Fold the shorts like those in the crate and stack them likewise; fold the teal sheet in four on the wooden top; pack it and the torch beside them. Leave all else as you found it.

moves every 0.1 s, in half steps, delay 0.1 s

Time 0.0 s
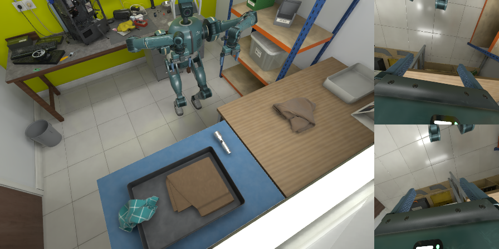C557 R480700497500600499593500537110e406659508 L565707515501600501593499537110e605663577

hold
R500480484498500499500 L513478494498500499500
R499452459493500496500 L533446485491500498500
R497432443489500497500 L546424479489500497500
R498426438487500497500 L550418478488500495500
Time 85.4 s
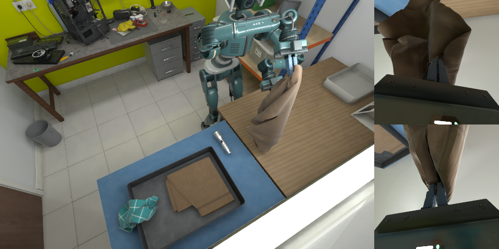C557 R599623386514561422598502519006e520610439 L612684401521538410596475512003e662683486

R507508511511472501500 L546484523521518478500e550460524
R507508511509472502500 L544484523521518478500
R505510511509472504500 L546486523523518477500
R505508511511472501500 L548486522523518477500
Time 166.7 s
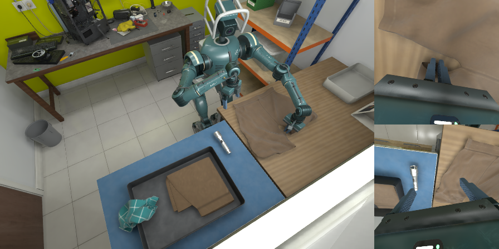C557 R554696414513599489569499573110e482680412 L650755395501600500447501585008e639693470

hold
hold
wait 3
L498498494495502497500e513488509
L497488488488504493500e529478517
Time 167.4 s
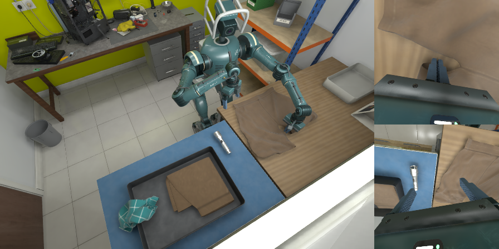C557 R554696414513599489569499573110e482680412 L650755396500600500447500585004e639693470

L496480486483506492500
L496476485481506493500
L504478476478506489500
L512482468476506488500
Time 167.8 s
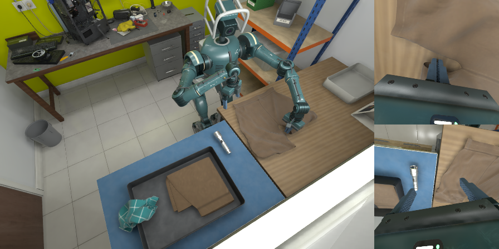C557 R555696414513599489569500573110e482680412 L649751393505599489450512586004e646689474

L515484465473508487500
L517484464473508485500
L518484466473506485500
L518486466475506486500
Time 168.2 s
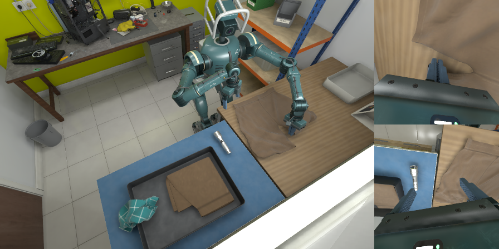C557 R555696414513599489569499573110e482680412 L652748386514594470457533584004e650687477

L521494471480506487500
L523504477483504490500
L525508479485502492500
L527508478485502492500e499506496
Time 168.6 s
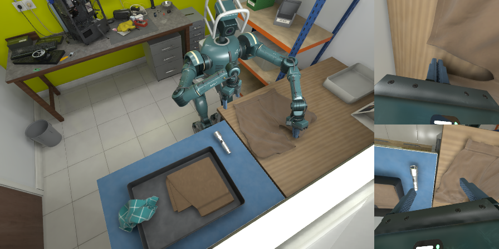C557 R554696414513599489569499573110e482680412 L656746380521587455464549579004e652687478

L525506479485502492500
L525506479485502492500
L526508480488502493500
L524508481488502493500
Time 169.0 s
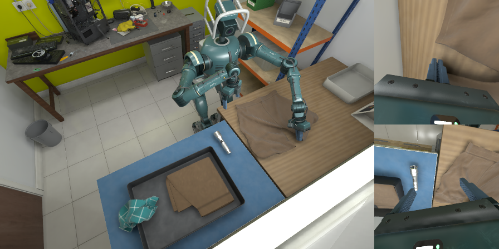C557 R554696414513599489569499573110e482680412 L662748375525581446468559574004e652689478

L513504488
L507502496497500497500
hold
hold
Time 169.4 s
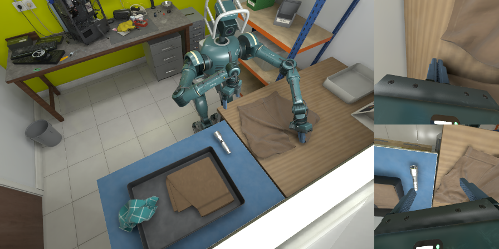C557 R555696414513599489569499573110e482680412 L665749373527577442471564571004e651691478

hold
L497506505
L496514507500500500524
L501510502
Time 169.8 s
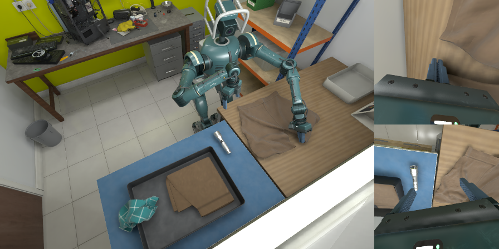C557 R554696414513599489569499573110e482680412 L665750373527577442471564571004e652691478

L503502495
L502498493
hold
hold
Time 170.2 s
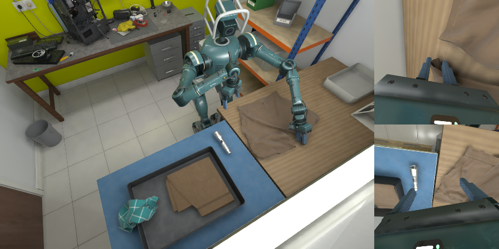C557 R554696414513599489569499573110e482680412 L665750372527577442471564571028e651692478

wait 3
L497470503506506498508
L491438507511512495517
L489420507513514494500e498450501
L490428509513516494508
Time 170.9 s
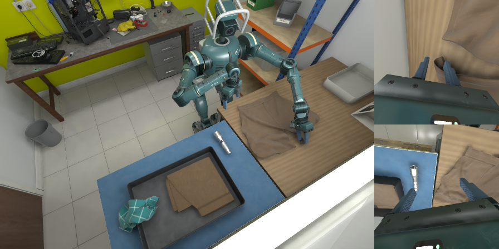C557 R555696414513599489569499573110e482680412 L664744373526578444475562575042e652689478

L494444516512522492500
L497462526514528492506
L498472530514532492500
L498474530514532492506
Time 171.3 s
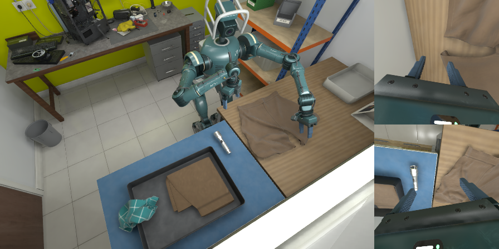C557 R554696414513599489569499573110e482680412 L663732377522583448491555583056e653681480

L498474532514532492500
L496472532512532492506
L499474534512532492500
L498474532514532492506
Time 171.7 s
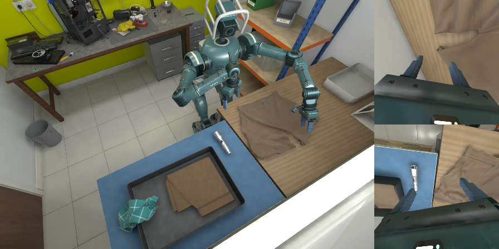C557 R554696414513599489569499573110e482680412 L662726383515587452515546588068e657678485

L498472532514530492500
L498474532514530492506e506476515
L499474534514532492500e507480511
L498472532514532492506e505484509
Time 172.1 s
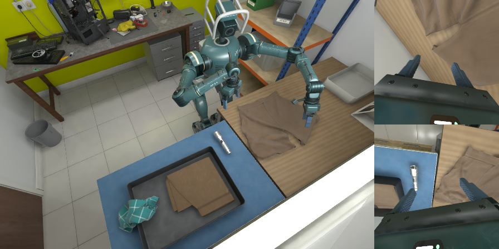C557 R555696414513599489569499573110e482680412 L662720390510591459537535586080e659674488

L499474534514532492500e505486509
L501472533512532491506e506484513
L499472534512532492500e503482512
L498474532514530492506
